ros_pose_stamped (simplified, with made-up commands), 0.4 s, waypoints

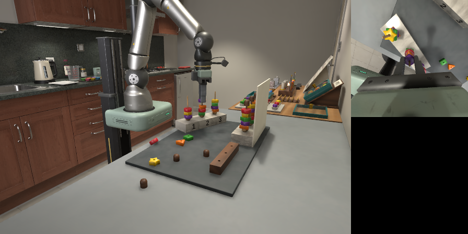R 415 -49 125, -1 -1 -100, 56 -83 0, 24. Base. Camera 761 -892 314, -47 84 -28, 87 49 -2
pose: {position: {x: 0.4155, y: -0.0494, z: 0.1252}, orientation: {x: 0.955, y: 0.295, z: -0.003, w: 0.002}}
gripper: {position: 0.0242}
base: {forward: 0.0000, left: 0.0000, turn_left: 0.000}

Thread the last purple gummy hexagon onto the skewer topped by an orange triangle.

pose: {position: {x: 0.4150, y: -0.0487, z: 0.1130}, orientation: {x: 0.956, y: 0.295, z: -0.003, w: 0.002}}
gripper: {position: 0.0392}
